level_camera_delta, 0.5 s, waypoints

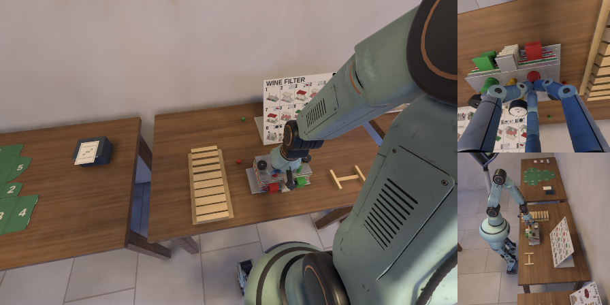R 174 597 329, -1 99 17, -87 -10 49, 8, tips 0 -10 145, 9 3 145, -15 6 147. Base. Head -10 56. Camera 754, 0 83 56, 100 0 0

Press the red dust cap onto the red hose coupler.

R498481503500499500521t500488501i510508501m495506500
